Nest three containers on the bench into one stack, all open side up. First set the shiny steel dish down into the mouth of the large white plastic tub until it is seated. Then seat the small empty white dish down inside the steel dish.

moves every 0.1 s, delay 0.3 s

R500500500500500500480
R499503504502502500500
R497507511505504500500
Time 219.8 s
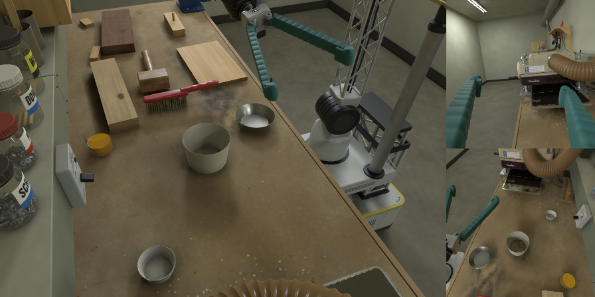C544 R553613430541509409410523462190e627551545

R494511518509508500500
R491517524513511500500
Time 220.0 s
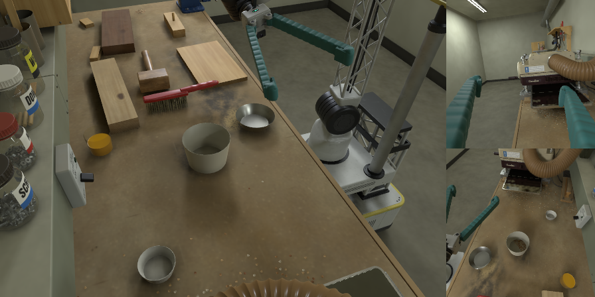C544 R553613430541510409410523462190e626551545

R491519528515512500500
R490520528516513500500
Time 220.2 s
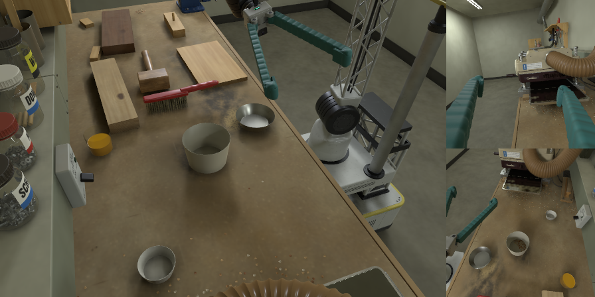C544 R553615433538513408409525466176e630551546

R489520528516513500500
R490521528516513500500
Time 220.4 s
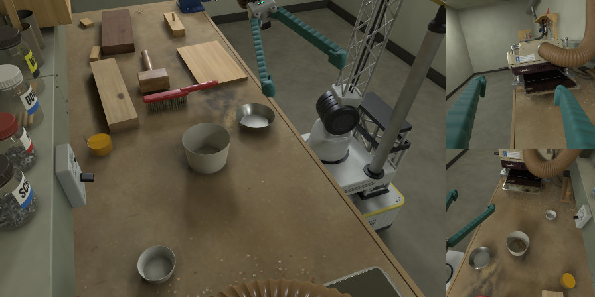C544 R551617437532519407407527474170e638552546

R489521527516513500500
R490521527516513500500
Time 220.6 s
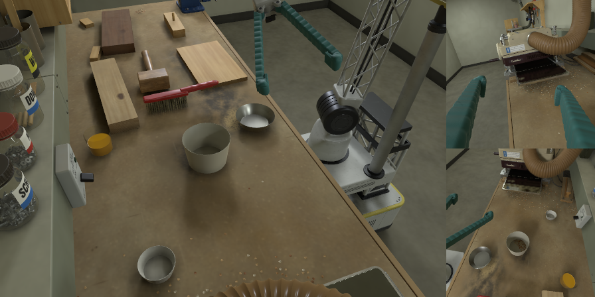C544 R549622444522531407405530488170e647553546

R489521527516513500500
R489522527516513500500
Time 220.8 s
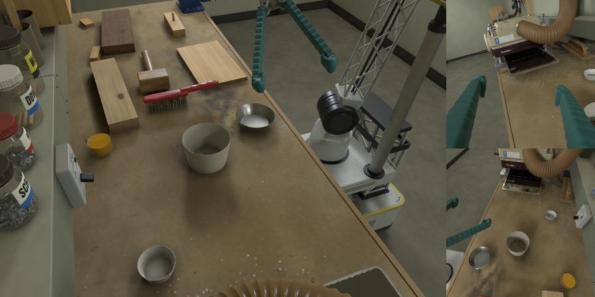C544 R547627450513540410405531500170e656554544

R490522526516513500500
R490523526516514500500
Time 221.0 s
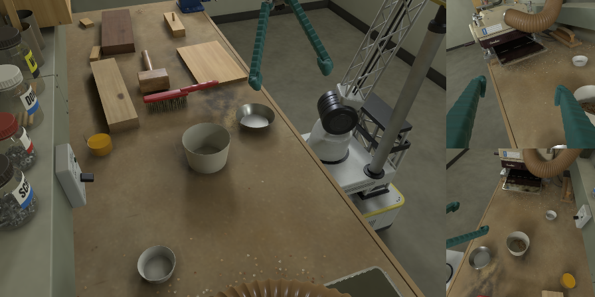C544 R544631456506550413406531512170e664556543

R490522525515514500500
R489523525515514500500
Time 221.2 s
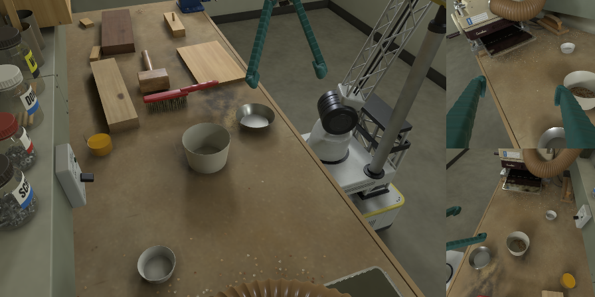C544 R542636461498558419407530523170e670558543

R488524524516513500500
R489524523516513500500
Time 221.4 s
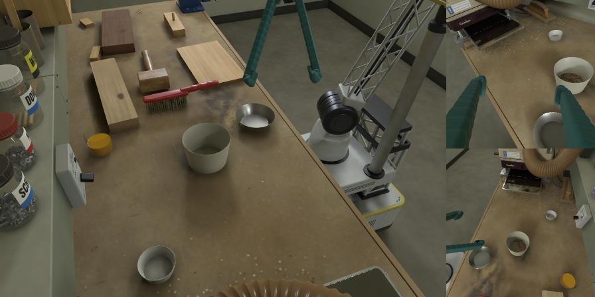C544 R540641467491567426410527535170e677560544

R489524521515513500500
R491524518513512500500
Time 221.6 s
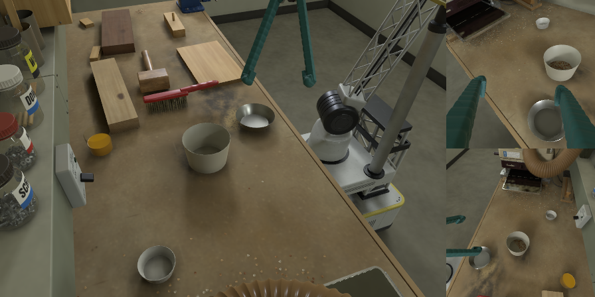C544 R538646472485574434414523546170e681562547

R491523516512510500500
R491522513511509500500
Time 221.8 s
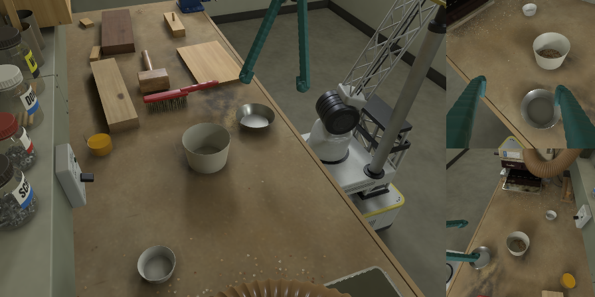C544 R536651476480581445419518556170e684563553

R491522510510509500500
R491522507509508500500
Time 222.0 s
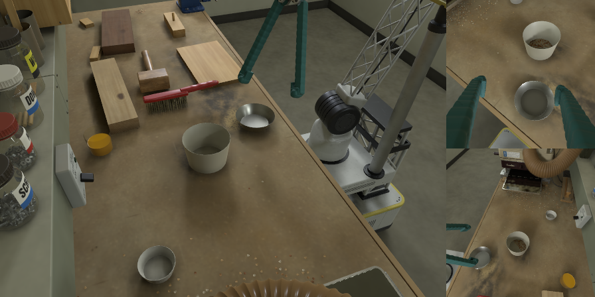C544 R534656480476585454424513564170e684563559

R492522503508505500500
R493520500506503500500
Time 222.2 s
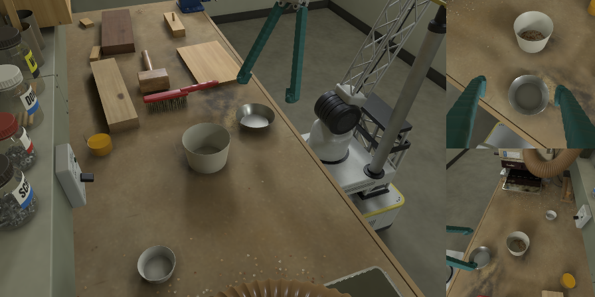C544 R532659482474588461427509568170e681563565

R496512500
R499505500500501500500
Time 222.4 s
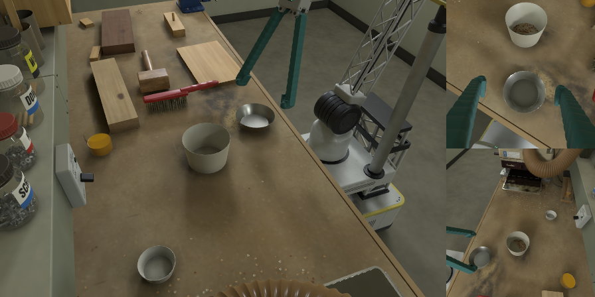C544 R530665484471591470432503573170e677562570

hold
hold
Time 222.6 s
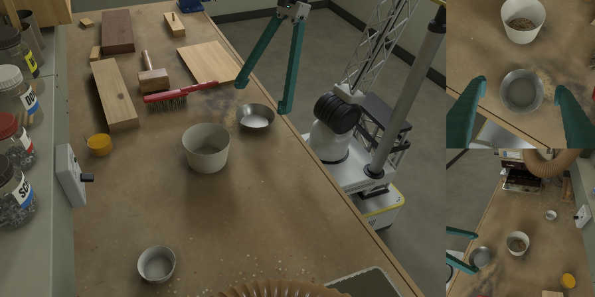C544 R529669483471592475434500575170e672561572

R499502500500500500486
R496512499
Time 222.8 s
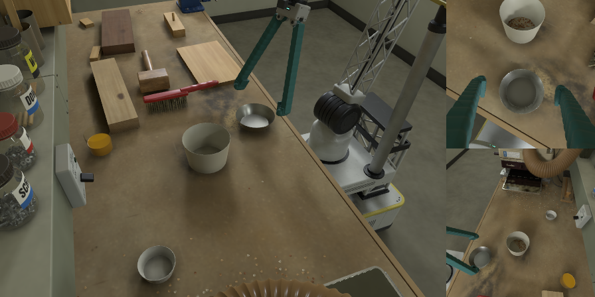C544 R528669484471592474434500575170e672561572

R492524498
R490529497
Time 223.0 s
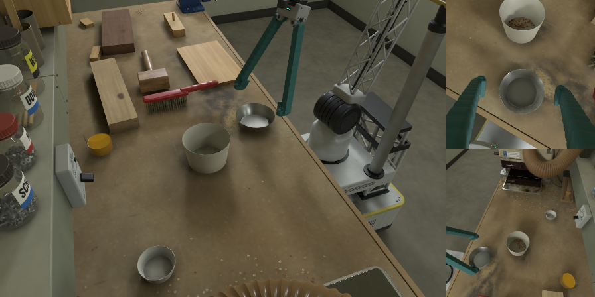C544 R528669484471592474434500575170e672561572

R491527496
R494520496
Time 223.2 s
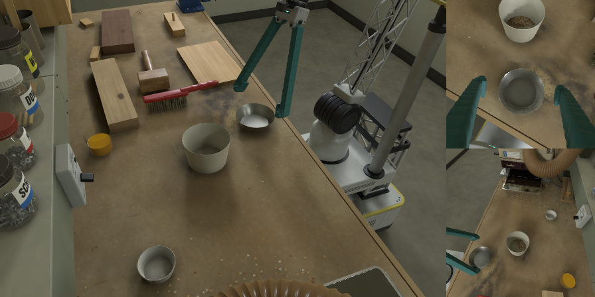C544 R527673483471592474434500575165e671560572

R496514497
R498506499
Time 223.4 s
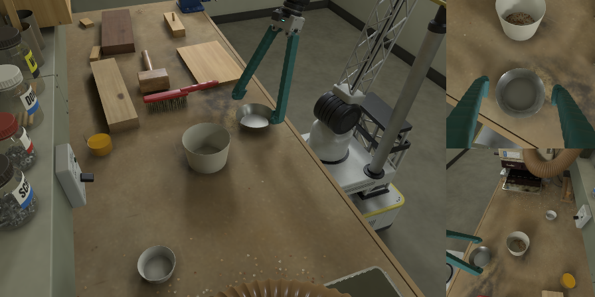C544 R525679483471592474434500575156e668559570

hold
hold
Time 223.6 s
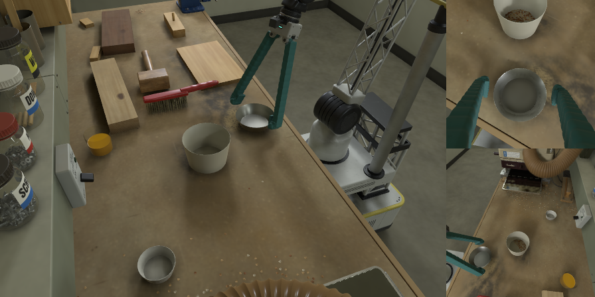C544 R524683482471592474434500575156e666558568

hold
R500500500500500500470
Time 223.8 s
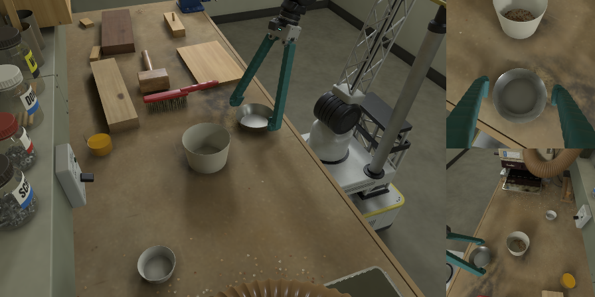C544 R524684482471592474434500575156e665558568

hold
hold
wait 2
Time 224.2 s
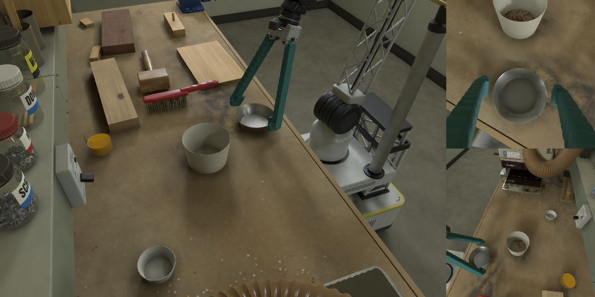C544 R524684482471592474434500575156e665558568

hold
hold
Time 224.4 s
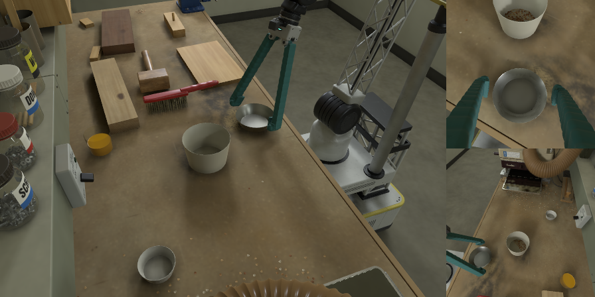C544 R524684482471592474434500575156e665558568

hold
hold
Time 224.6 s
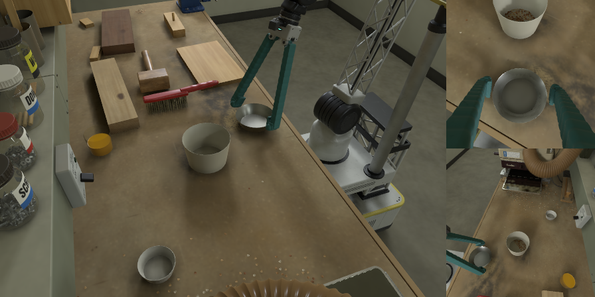C544 R524684482471592474434500575140e665558568

hold
R500498500500500500492
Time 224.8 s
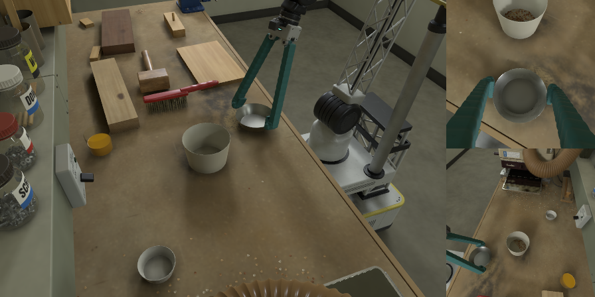C544 R524684482471592474434500575131e665558568

R500489500
R500477500500499500500
R499460499
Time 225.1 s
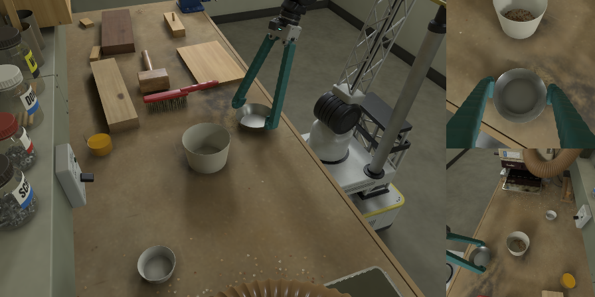C544 R524684482471592474434500575131e665558568

R497450497500498500500
R494453494500497500500
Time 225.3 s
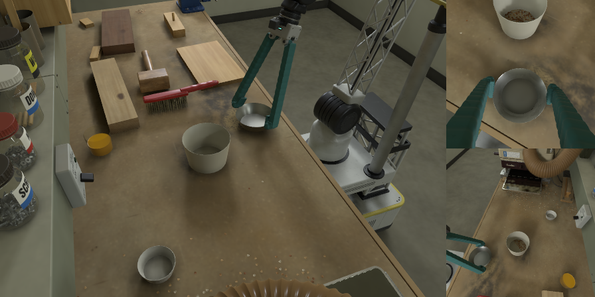C544 R524682482471592474434500575131e666558568

R492464491500497500504
R494480493
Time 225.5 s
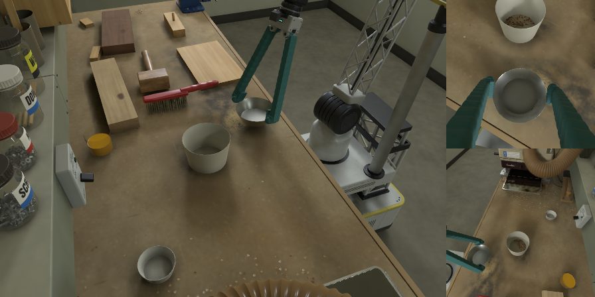C544 R524675481471592474433500575131e667559569

hold
hold
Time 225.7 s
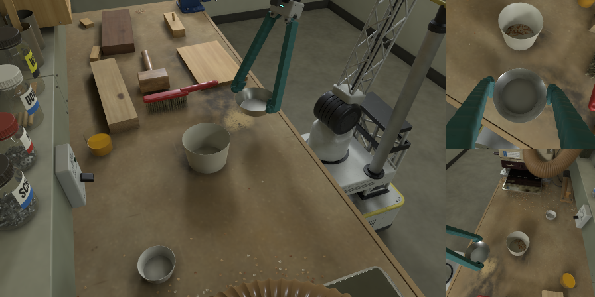C544 R523664480471592474432500573131e666559569

R500500500
hold
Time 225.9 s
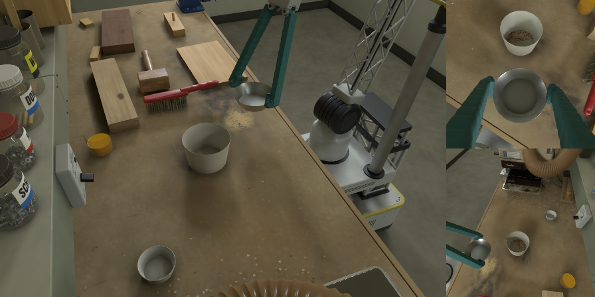C544 R521659479472592474431500572131e664558568

hold
hold
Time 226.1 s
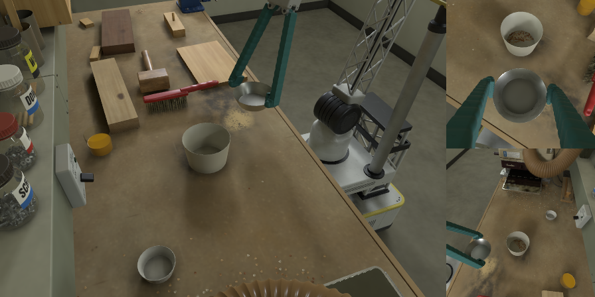C544 R521659479472592473431500572131e665558568

R494492494500499500500
R487484486500498500500
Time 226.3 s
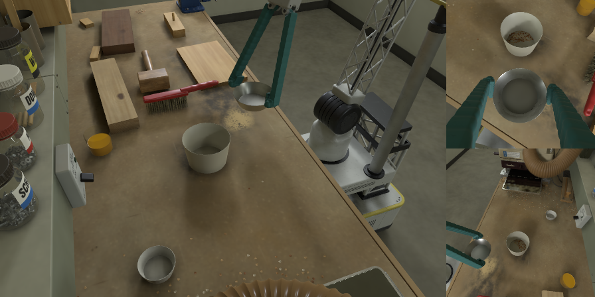C544 R521659479471592473431500572131e665558568

R478481476500497499500
R472483469499496499500
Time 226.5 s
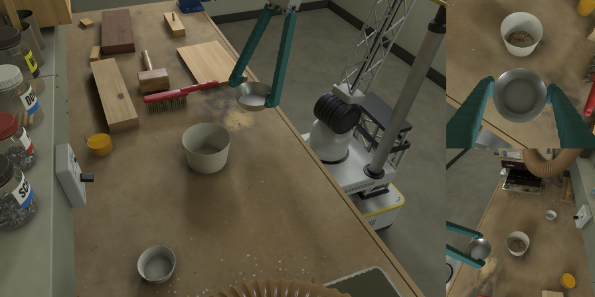C544 R521659479472592473431500572131e665558568

R469489465499496500500
R468493464499496501500
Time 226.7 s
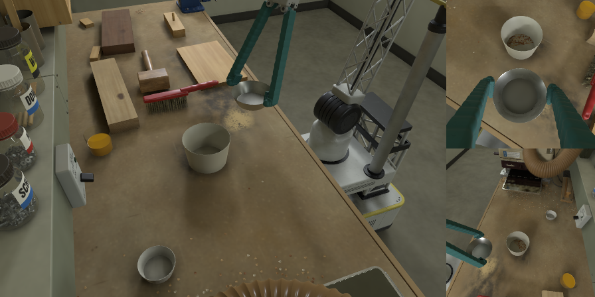C544 R520657477471592473430499572131e661557567

R467497463498496501500
R468500464498496501500
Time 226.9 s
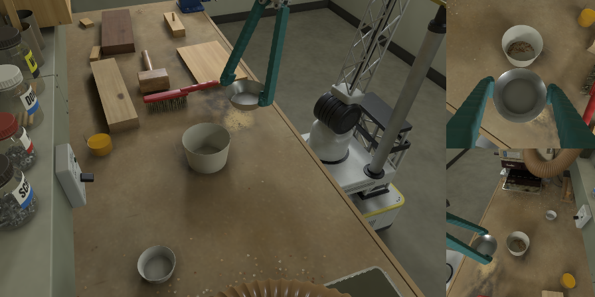C544 R513652470474593473428500570131e653555562

R473502470498497501500
R480502477499498501500
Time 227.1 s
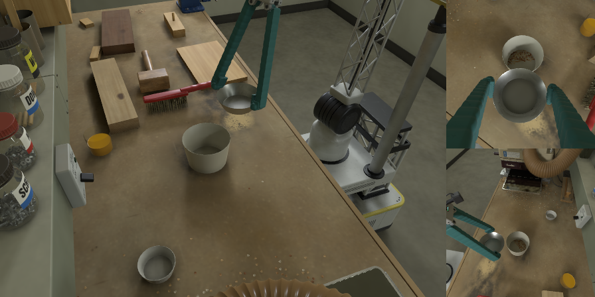C544 R507651462475593473426500568131e643553558

R489501488
R497501496499499501500
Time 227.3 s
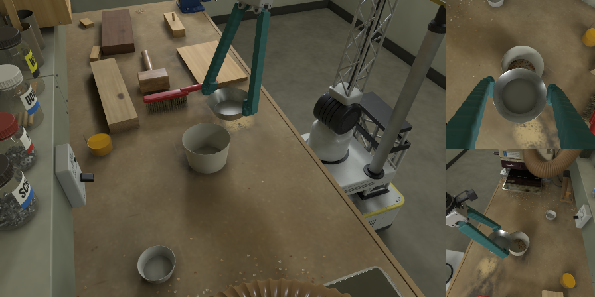C544 R500651455476593472424500566131e635552553

hold
hold
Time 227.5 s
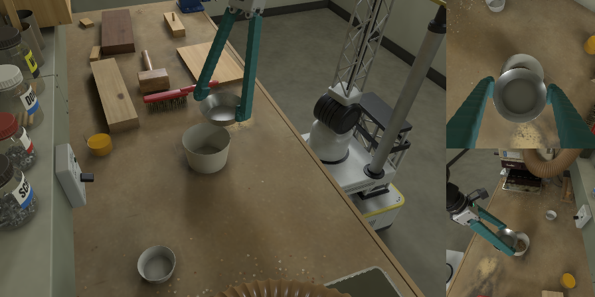C544 R495651450476593471423500564131e629551550

hold
R491501490
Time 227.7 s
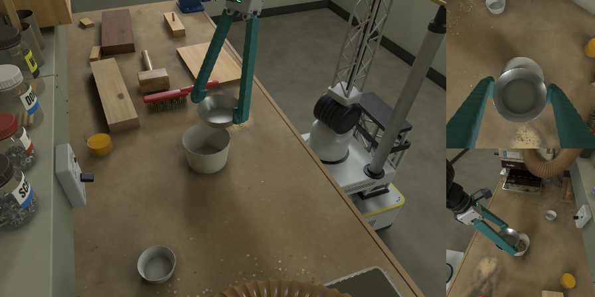C544 R494652449476592470423500564131e628551549

R481504479
R476516473
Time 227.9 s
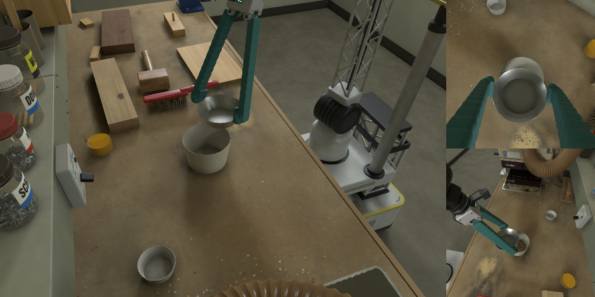C544 R494652449475592470423500564131e629551550

R478525474
R485529482
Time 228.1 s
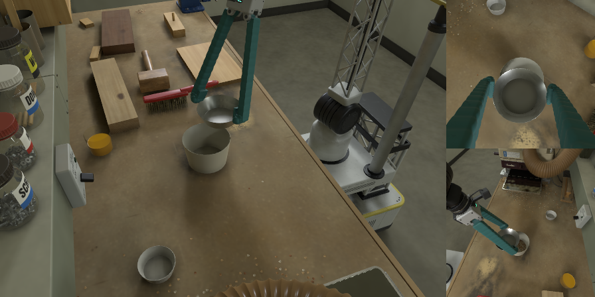C544 R493651448475592470423500564131e628551549

R492527491
R498519498
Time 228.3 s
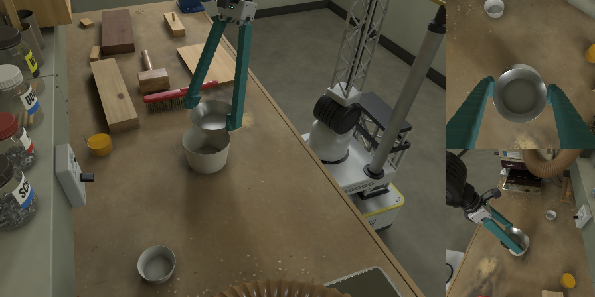C544 R488654442476593471423500564131e620551544

R500513500
R501506501
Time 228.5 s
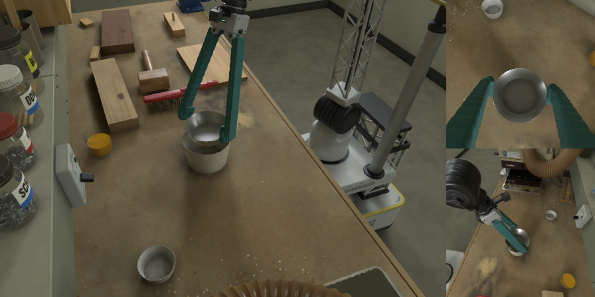C544 R484661437476593471423500564131e615551541

hold
hold
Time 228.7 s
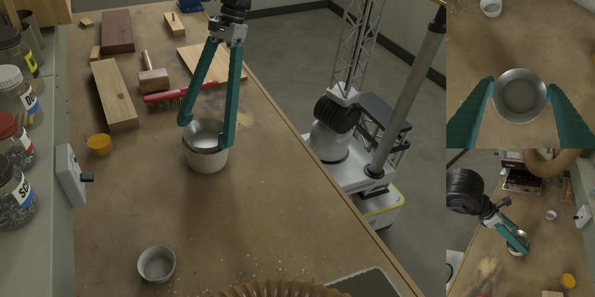C544 R484665437476592470423500564131e615551540

hold
R500500500500500500515
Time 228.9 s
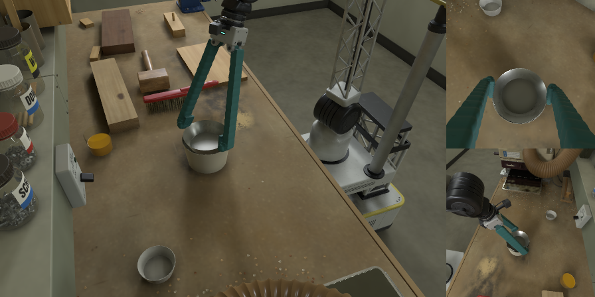C544 R484667437475592470423500564131e615551540

hold
hold
hold
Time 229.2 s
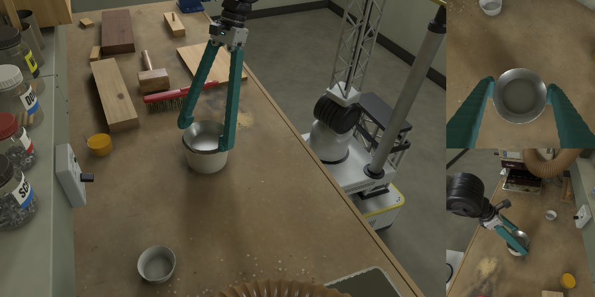C544 R484667437475592470423500564131e615551540

hold
hold
hold
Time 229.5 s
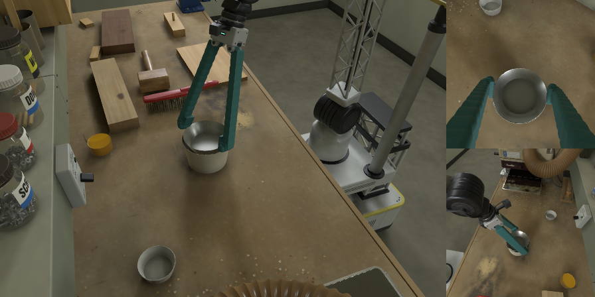C544 R484667437475592470423500564132e615551540

hold
hold
